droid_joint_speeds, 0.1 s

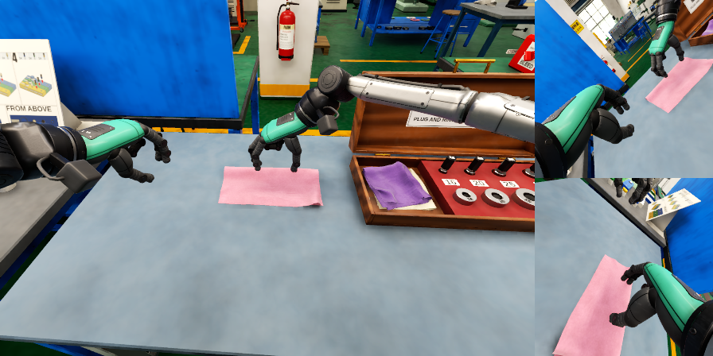R joints 101 22 -101 68 126 -55 -52, 572 19 73, -1 3 -100, 7 100 2, 70, tips 15 4 124, 24 89 125, 6 89 125, -10 40 66, -21 39 59. L joints 58 96 -52 138 56 -37 43, 466 244 153, 33 -10 -94, -89 31 -34, 29, tips 15 -25 124, 24 -69 125, 6 -69 125, -10 -41 66, -22 -40 59. Torso joints 228. Base. Head 4 36. Camera 149 6 443, 72 6 -70, 7 -100 -1

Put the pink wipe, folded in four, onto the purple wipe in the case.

[-0.18, -0.24, 0.07, -0.38, 0.01, -0.15, -0.31, 0.27, 0.000, 0.000, 0.000, 0.000, 0.000, 0.000, 0.000, 0.000, 0.000, 0.000, 0.000, 0.000, 0.000, 0.000, 0.000, 0.00, 0.00, 0.00, 0.00, 0.00, -0.01, 0.00, 0.70, 0.000, 0.000, 0.000, 0.000, 0.000, 0.000, 0.000, 0.000, 0.000, 0.000, 0.000, 0.000, 0.000, 0.000, 0.000, 0.000, 0.000, 0.000, 0.00, 0.00, 0.00]
